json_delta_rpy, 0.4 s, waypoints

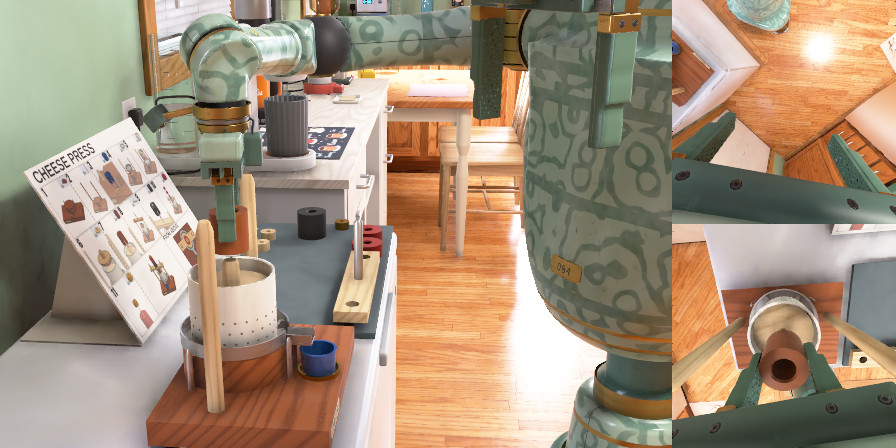R 553 -146 1064, 0 0 -100, -36 -93 0, 46. L 450 325 1269, 0 0 -100, -9 100 0, 110. Base. Camera 809 796 1375, -37 -88 -31, -92 39 -1

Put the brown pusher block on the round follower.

{"right": {"position": {"x": 1.0, "y": 0.2, "z": -23.0}, "grip": 0.33}, "left": {"position": {"x": -0.3, "y": -0.5, "z": 0.5}}, "base": {"forward": 0.2, "left": 0.6, "turn_left": 0.0}}
